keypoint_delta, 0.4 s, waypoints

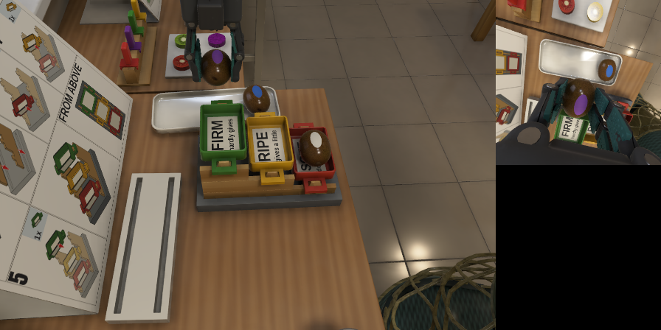R -45 397 480, -1 100 0, 100 1 2, 48. Base. Camera 1339, 1 82 58, 100 -2 0

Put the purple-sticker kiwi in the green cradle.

R514493393506501498496500504 B500500500
